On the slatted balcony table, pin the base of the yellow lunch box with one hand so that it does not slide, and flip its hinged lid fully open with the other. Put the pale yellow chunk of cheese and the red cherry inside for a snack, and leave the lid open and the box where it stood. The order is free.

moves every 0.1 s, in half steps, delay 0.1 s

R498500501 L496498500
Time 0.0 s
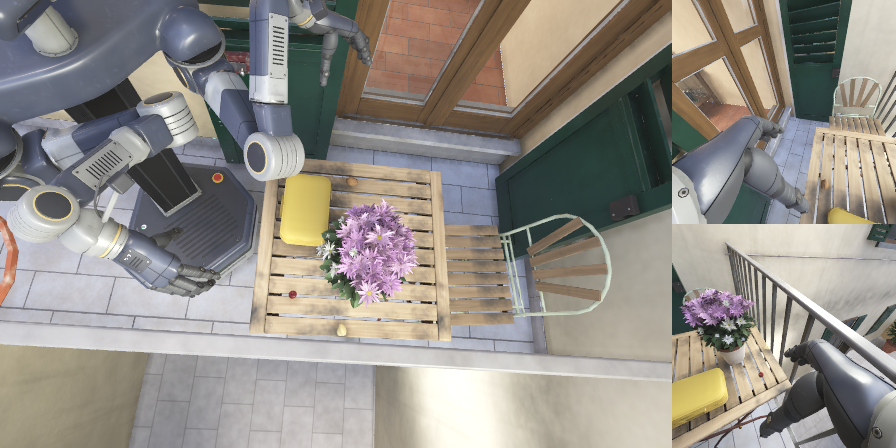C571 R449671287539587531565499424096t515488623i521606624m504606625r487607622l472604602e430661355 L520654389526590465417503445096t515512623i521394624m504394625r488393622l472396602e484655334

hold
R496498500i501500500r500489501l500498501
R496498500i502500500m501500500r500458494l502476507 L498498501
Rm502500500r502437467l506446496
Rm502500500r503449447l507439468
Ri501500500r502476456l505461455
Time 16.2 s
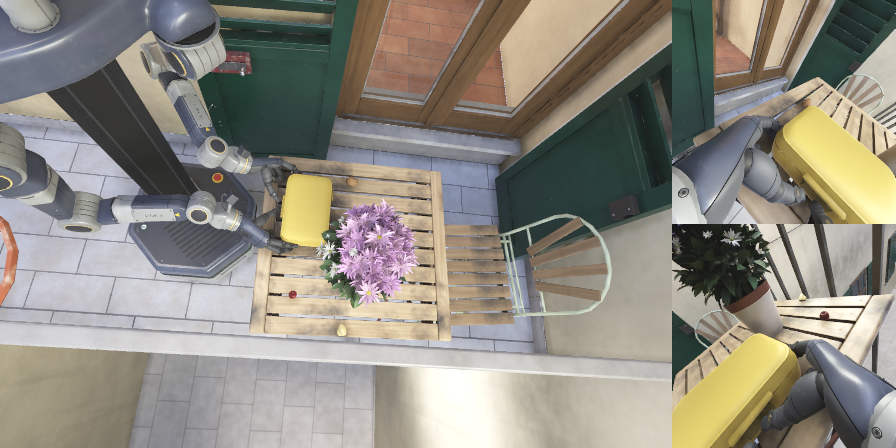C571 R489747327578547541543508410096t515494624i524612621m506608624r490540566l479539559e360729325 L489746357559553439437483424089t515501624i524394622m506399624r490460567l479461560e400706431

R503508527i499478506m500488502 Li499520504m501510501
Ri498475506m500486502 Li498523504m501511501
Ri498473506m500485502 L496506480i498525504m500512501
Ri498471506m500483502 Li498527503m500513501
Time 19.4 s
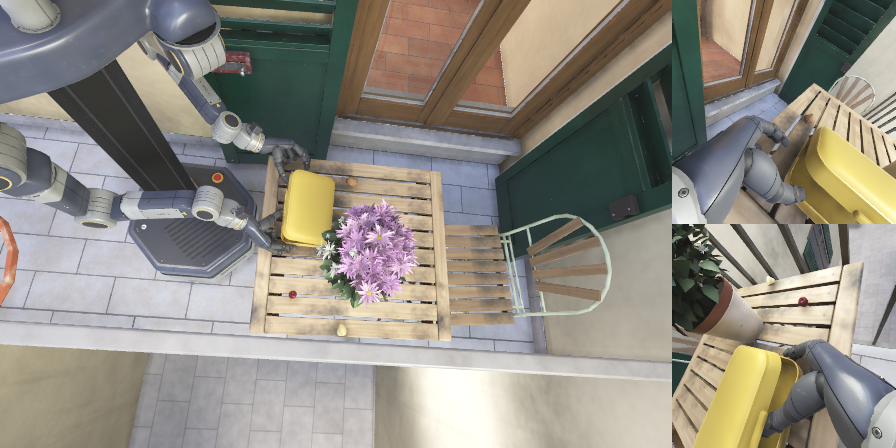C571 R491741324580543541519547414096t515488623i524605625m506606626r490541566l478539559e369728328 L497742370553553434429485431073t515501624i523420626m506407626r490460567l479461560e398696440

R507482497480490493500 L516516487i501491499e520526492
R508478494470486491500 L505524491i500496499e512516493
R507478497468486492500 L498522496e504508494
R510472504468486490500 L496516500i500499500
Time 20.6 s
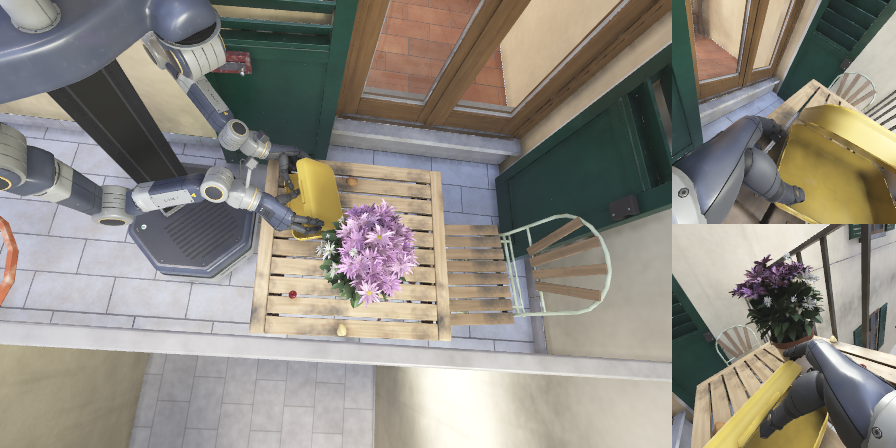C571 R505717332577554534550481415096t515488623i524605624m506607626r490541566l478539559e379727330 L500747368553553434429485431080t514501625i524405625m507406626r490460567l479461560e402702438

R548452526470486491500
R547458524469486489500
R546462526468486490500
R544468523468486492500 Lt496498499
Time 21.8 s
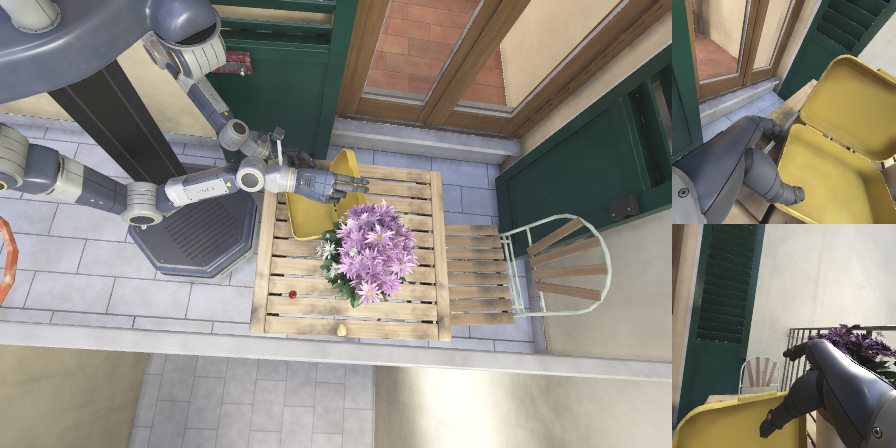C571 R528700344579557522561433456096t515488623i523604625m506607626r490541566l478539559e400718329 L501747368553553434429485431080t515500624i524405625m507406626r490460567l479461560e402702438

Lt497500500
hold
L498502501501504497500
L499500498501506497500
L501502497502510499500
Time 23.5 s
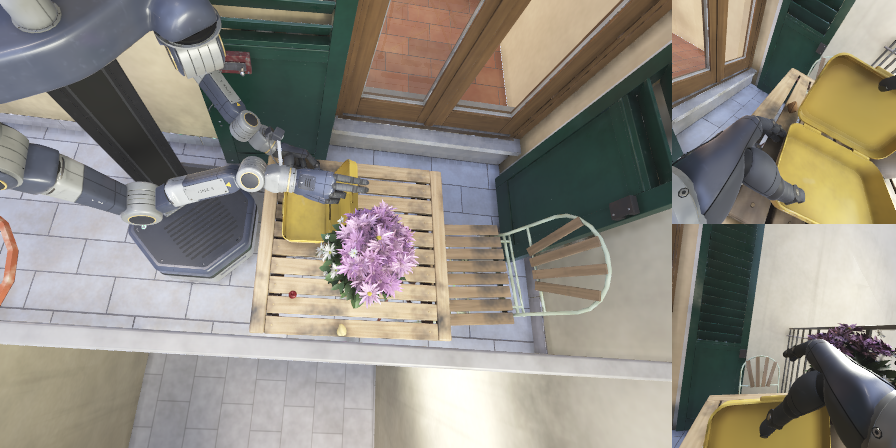C571 R528700343579557522560434456096t515488623i523604625m506607626r490541566l478539559e400718329 L503747365537553424416485449081t514502625i524405626m507406626r490460567l479461560e411700446

Lt501494500r500500497l500500498
R496500500t500507502i500496501m500496500 Lm500503500
R485502495503502501500t500515502i500488501m500488500 Lt500496500i500505500m500503500r500500497l500500498
R471508488505504502500 Lt499496500i500505500m500503500l500499498
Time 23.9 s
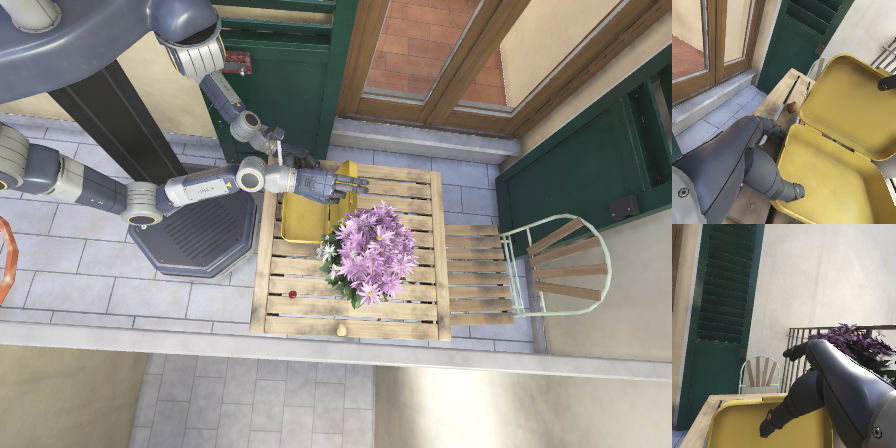C571 R528701343579557522561434456096t515489623i523603625m506606626r490541566l478539559e400718329 L503748365537553424415485449073t516497625i523407625m506409625r490460564l479461558e411700446

R449516478509508505500m500489500 Li500505500m500503500r500499498l500499498
R431526470511512506500i500494499m500489500 Lt499497500i500505500m500503500r500499497l501499498
R421530466514514507500i500492499m500490499 Ll500499498
R418532460516516508500t500487498i500497500m500495500 Lt500500499r500499498
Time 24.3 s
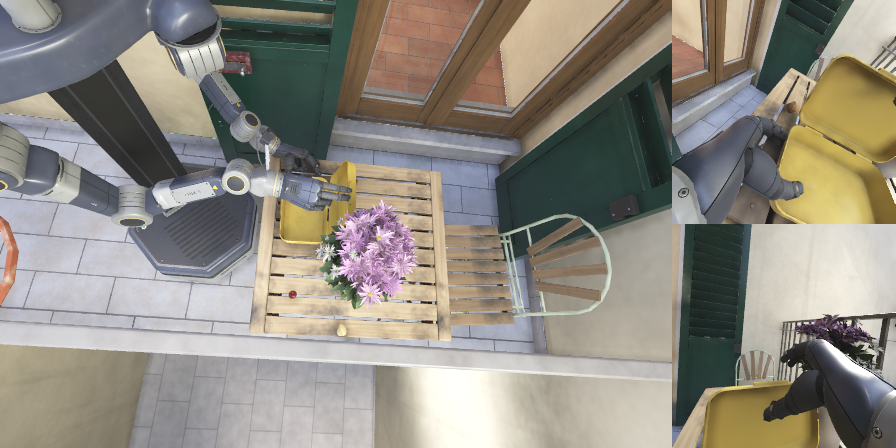C571 R518705339578559521560439448072t515505627i523591626m506591626r490541566l478539559e391723328 L503748365537553424415485449067t516493625i523411625m506412625r490459561l479460556e411700446

R423536452516516508500t500490499 Lr500499500
R433540444516516508500t500507500i500497500m500496500 Lt499502499r500500501l500501501
R448540433519518509500t500501500i500497500m500499500 Lt499502500r500500502l501501502
R460542426519518509500t500508500m500499500 Lt499502500r500501503
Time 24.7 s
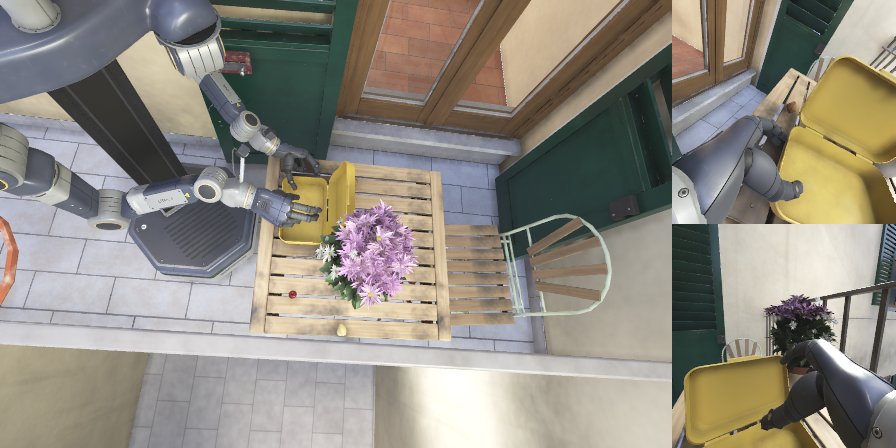C571 R501713329577561519556450434074t515497625i523587626m506585625r490541566l478539559e375727327 L503748365537553424415485449065t516493624i523413625m506414625r490459560l478460555e411700446

R472542418519518509500t500507499 Ll500500502
R482542416517518510500t500507499 Ll500500502
R489542416517518510500t500499500i500498500m500499500 Lt500501500m500499500r500500501
R490542415517516510500t500509500i500493500m500493499r500500498l501500498 Li501500500r500500501
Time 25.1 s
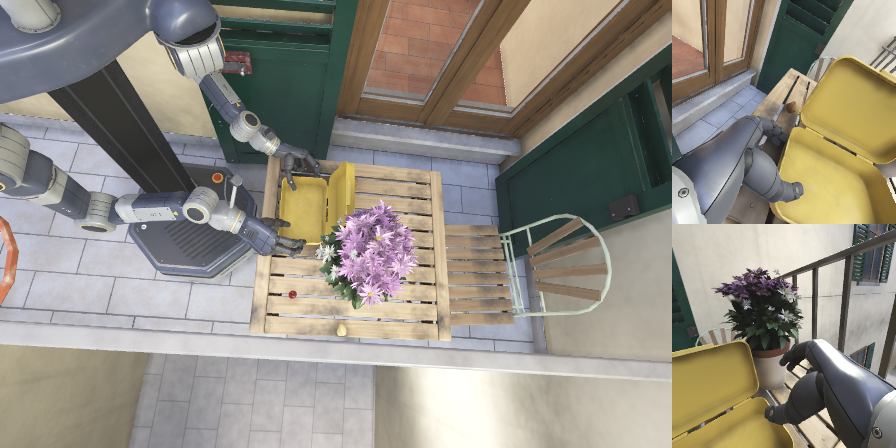C571 R495722311575564518549464421062t515507625i523584626m506584625r490541566l478539559e370728326 L503748365537553424415486449066t515495624i523413625m506414625r490460563l479460557e411700446

R492540412516516508500t500503500i501500500m500501500r500500501l501500500
R492540412516518508500t500507500i500499500m500498500r500499500 Lr500500501l500500501
R492538419516518508500t500498499i500504499m500504500r500500501l500500501
R492534425516516508500i500502500
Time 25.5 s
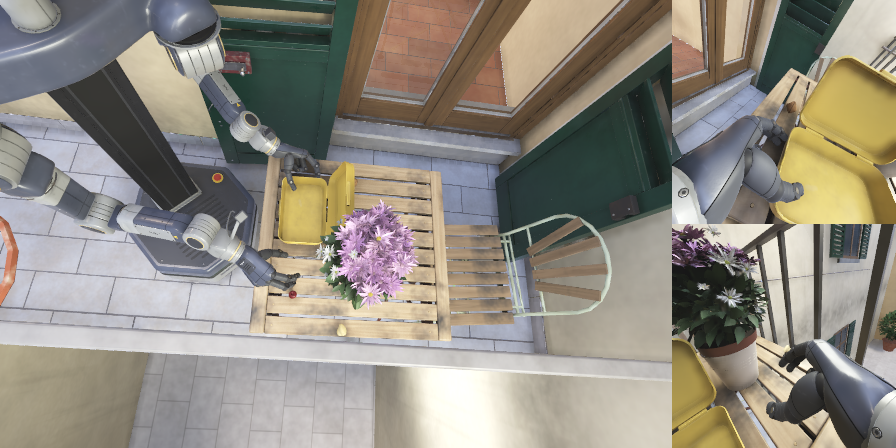C571 R493732292573566517540479411056t515511625i524582626m506582625r490540566l479539559e372728325 L503748365537553424415486449067t516495624i524413625m506413625r490460564l479460558e410700446

R493526442511512506500
R493516464506508504500i500501500
R496508484
hold
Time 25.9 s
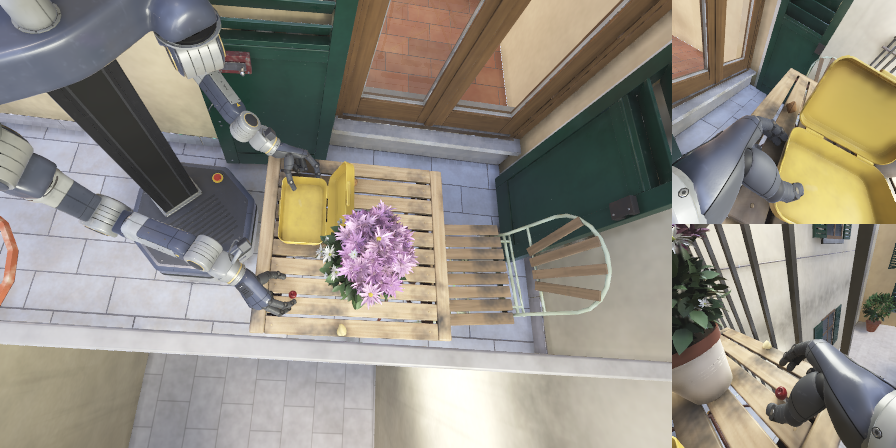C571 R491738279571568517532489406060t515510624i524584626m506584625r490540566l479539559e375728323 L503748364537553424415486449067t516495624i524413625m506413625r490460565l478460559e410700446

R498498501500500500500
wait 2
R504508498t500505500i500496500m500496500
R508520499t500506500i500495500m500495500
R512530497i500495500
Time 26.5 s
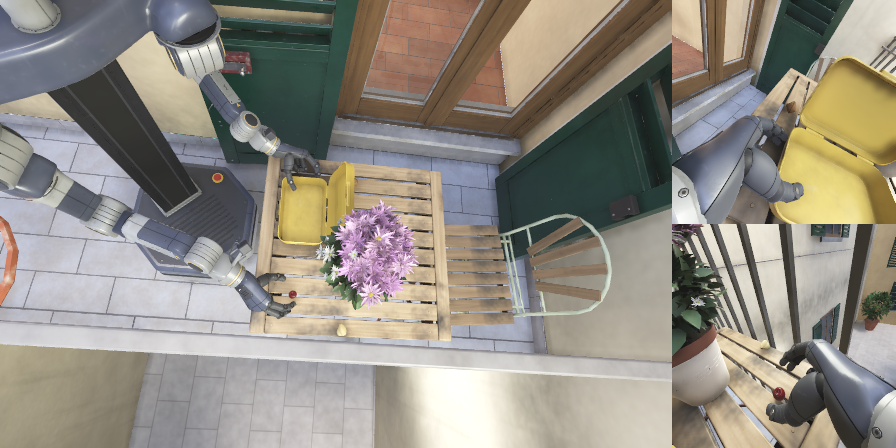C571 R492739278571568517532490406059t515510624i524584625m506584625r490540566l479539559e376727323 L503748365537553424415486449067t516495624i524413625m506413625r490460565l478460559e410700446

R513536499t500504500i500495500m500495500
R511534500t500504500i500495500m500495500
R509528501i500495500m500495500
R507522501t500504500i500495500m500495500
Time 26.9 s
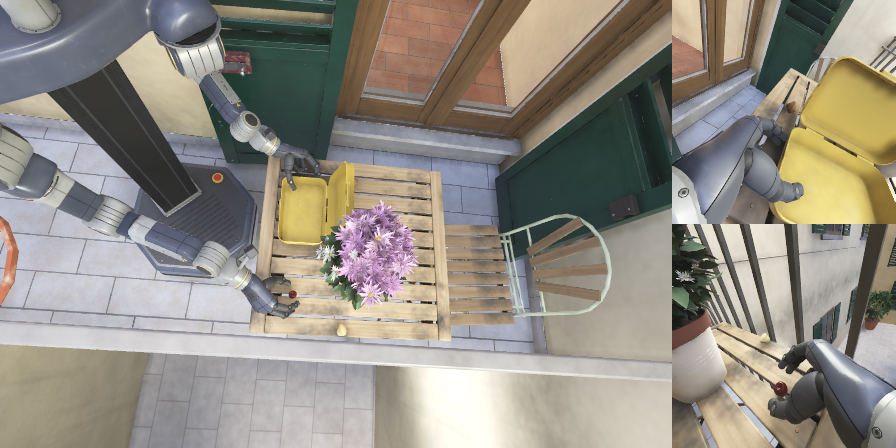C571 R495747278571568517532489406046t515516624i524577625m506577625r490540566l479539559e377727323 L503748364537553424415486449067t516495624i524413625m506413625r490460565l478460559e410700446

R503514503t500503500i500495500m500495500
R501506502t500504500i500495500m500495500
Rt500503500i500495500m500495500
Rt500504500i500495500m500495500
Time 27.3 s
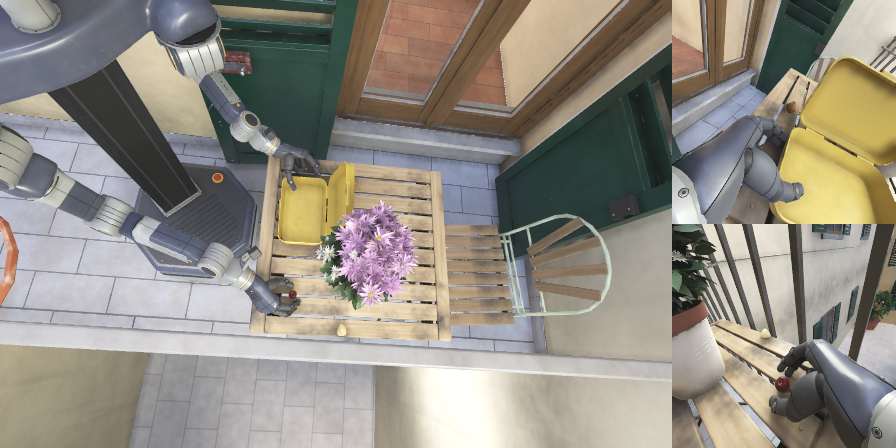C571 R496750278571568517532489406036t515520624i524571625m506571625r490540566l479539559e378727323 L503748365537553424415486449067t516495624i524413625m506413625r490460565l478460559e410700446

Rt500504500i500495500m500495500
Ri500495500m500495500
Rt499504500i500495500m500495500
Rt499504500i500495500m500495500
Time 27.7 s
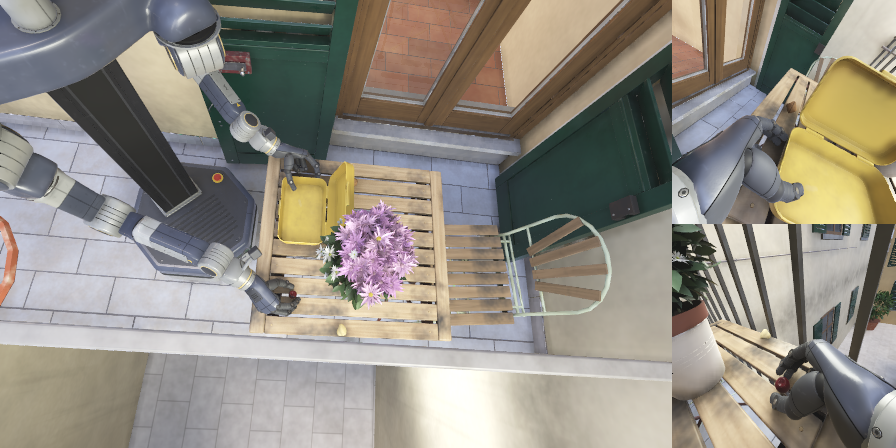C571 R496750278571568516532489406026t516525624i524564625m506566625r490540566l479539559e378727323 L503748365537553424415486449067t516495624i524413625m506413625r490460565l478460559e410700446

Rt500504500i500495500m500494500
Rt500504500i500495500m500494500
Rt500499500i500495500m500499499
Rt500499500i500495500
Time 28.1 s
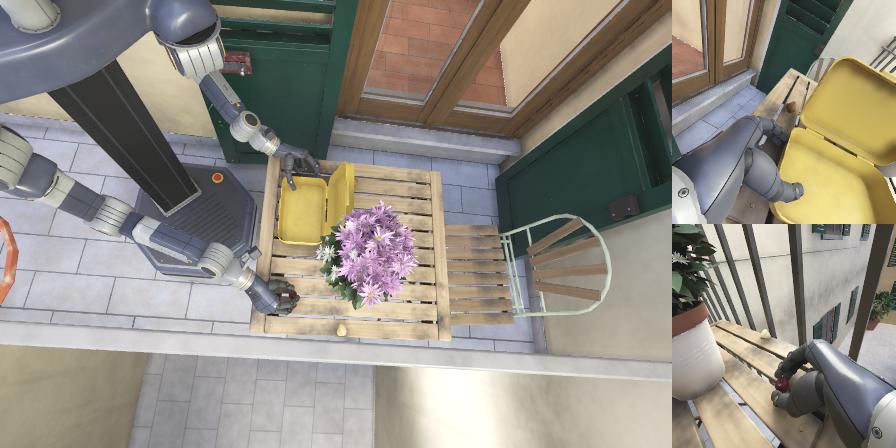C571 R496750278571568516532489406018t515528624i524558625m507563626r490540566l479539559e378727323 L503748364537553424415486449067t516495624i524413625m506413625r490460565l478460559e410700446

hold
Rt500506499i499498499m499495499 Lt499505500i500493500m500493500
R496498500t501510498i499498498m499493498r500500498l500500498
R494486500t501513497i499497498m499492498r500500497
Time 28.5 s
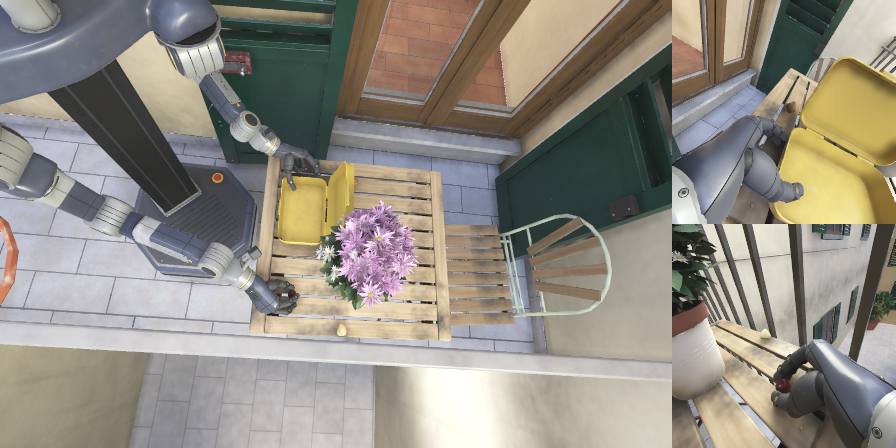C571 R496750278571568516532489406016t515528624i524554625m507563625r490540566l479539559e378727323 L503748365537553424415486449070t515496624i524412625m506411625r490460565l478460559e410700446

R489472500l501500497 Lt500502500i500498500r500500501l500501501
R485456500t500506499i500499500m500495499r500500497
R487466499t500505499m500494498r500500497l501501498
Rl500500498
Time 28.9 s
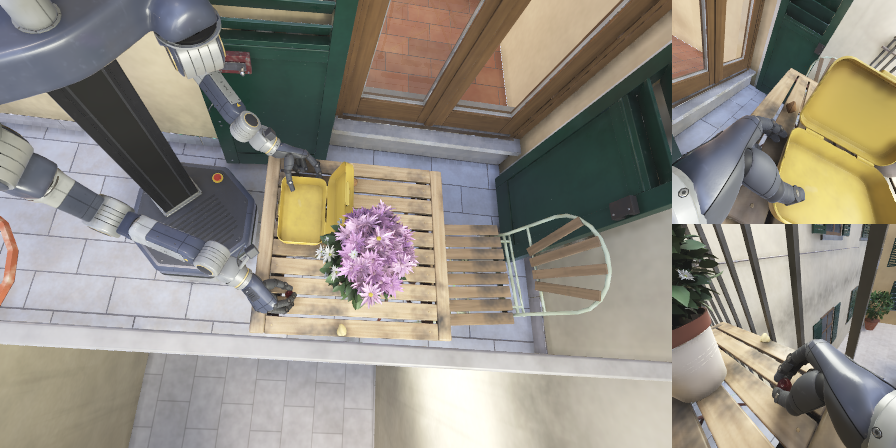C571 R494745278571568517532489406010t516532624i523553624m506561626r491540563l479539556e377727323 L503748364537553424415486449080t515501624i524406625m506406625r490460565l478461559e411700446

Rr499500497l500500498
hold
R498490505500498500500r500501497l500501498
R498480512498494501500
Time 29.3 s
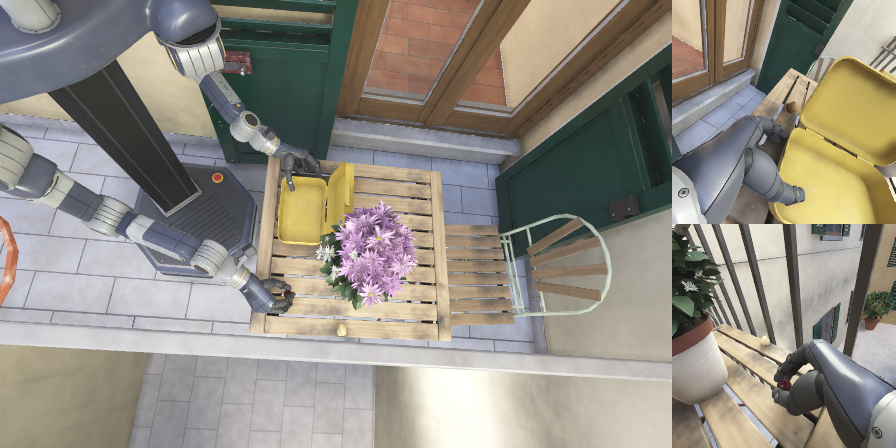C571 R494743278571569517532490406011t516532624i523553624m506561626r490540559l479540554e377727323 L503748364537553424415486449080t515501624i524406625m506406625r490460566l478461560e410700446

R500462522499488503500
R504446535497482503500r499501499l500501499
R507450553496474506500
R510466570494468507500
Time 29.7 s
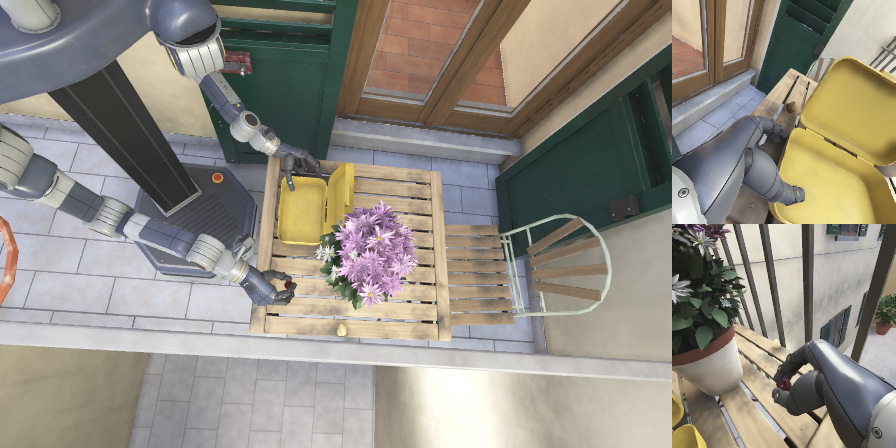C571 R494734285567570523543489410011t516532624i523553624m506561626r490542557l478541552e378727322 L503748364537553424415486449080t515501624i524406625m506406625r490460566l478461560e410700446

R511480578494466507500
R511490582496466506500
R511494582497466508500t499505499r500501499l500500499
R511494582495466509500
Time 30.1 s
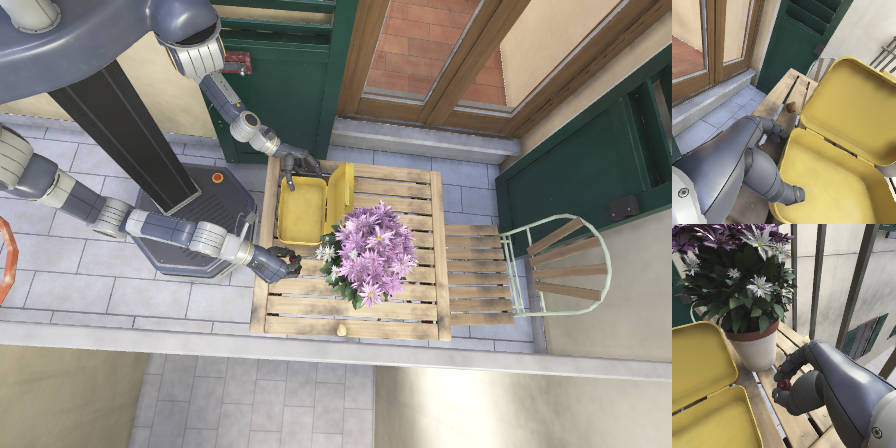C571 R497731305553576538567489427011t515531624i523553624m506561626r490542557l478542552e381726322 L503748364537553424415486449080t515501624i524406625m506406625r490460566l478461560e410700446

R511496582494466507500
R512496582494466507500
R512500580496468506500
R509510579496470506500
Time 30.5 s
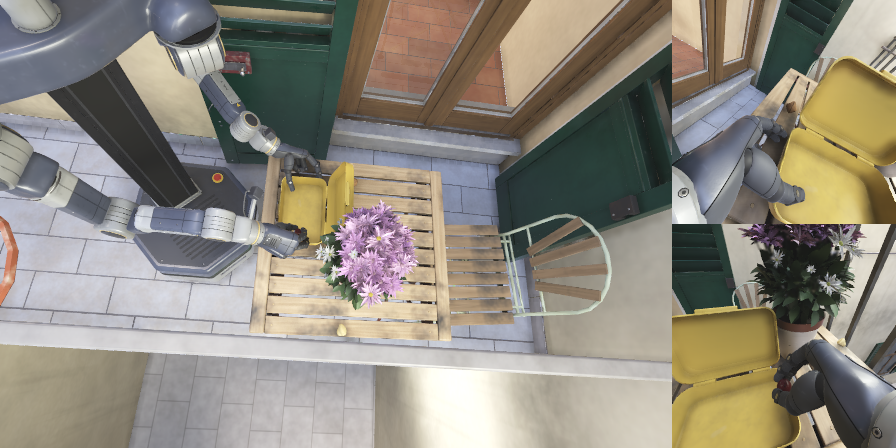C571 R500731323538580546584490447011t515531624i523553624m506561626r490543556l478542551e386724321 L503748365537553424415486449080t515501624i524406625m506406625r490460566l478461560e410700446

R507528562498476505500
R505542539499486503500
R501550519498494501500
R497554508
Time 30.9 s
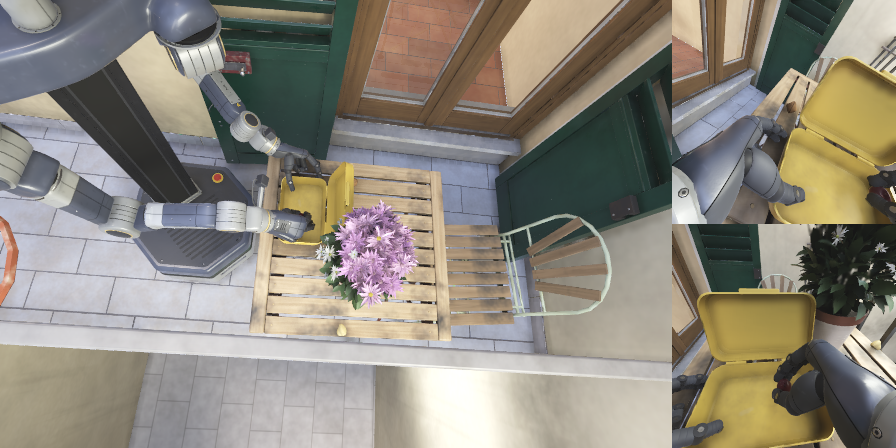C571 R501738333530582549590492458011t515531624i523553624m506561626r490543556l478542551e388724321 L503748365537553424415486449080t515501624i524406625m506406625r490460566l478461560e410700446

R497546503
R498536501
R498526501
R497516499
